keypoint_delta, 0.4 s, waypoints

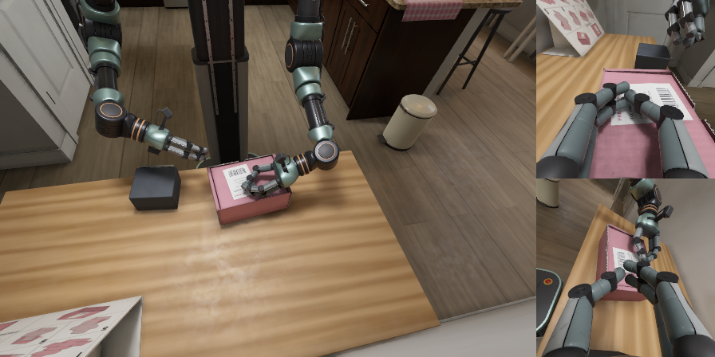R -153 568 492, 91 40 -7, 19 -57 -80, 0, tips 0 -9 145, 12 5 147, -12 6 147. L -19 617 418, -91 34 -24, -26 0 97, 0, tips 0 7 143, 12 -3 146, -12 -1 143. Base. Camera 1506, 5 81 59, 100 -6 0

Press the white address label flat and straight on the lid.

R538520469498492554500505549t500520490i500484492m500483492 L502503495500502506499502506t500501500i500500500m500494503 B500500500
